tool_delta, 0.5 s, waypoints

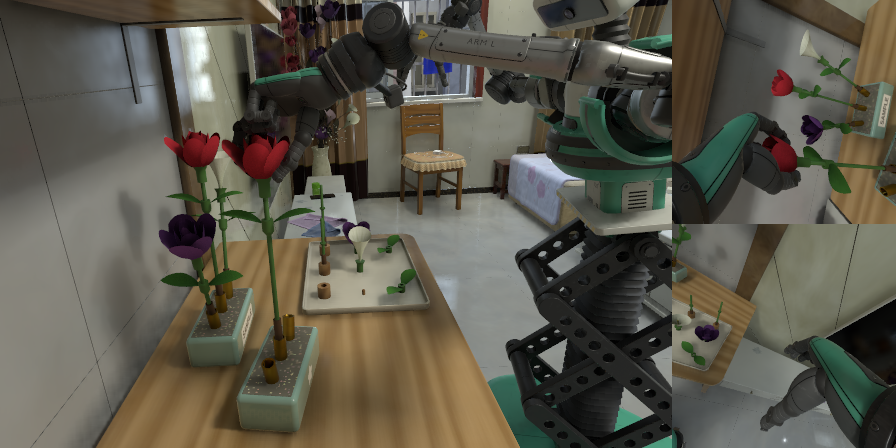R 235 57 1243, 0 100 0, -98 0 18, 96, tips 15 -12 123, 21 106 124, 4 106 125, -13 107 122, -28 104 102. L -103 116 559, -48 81 -34, 78 21 -59, 43, tips 16 -14 124, 22 -67 125, 7 -77 126, -10 -43 56, -22 -42 51. Base. Camera 472, -2 34 94, 100 4 0

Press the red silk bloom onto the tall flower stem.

R500500500 L509501510502501504485t499490499i500502500m500504499r500501500l501501501 B500500500
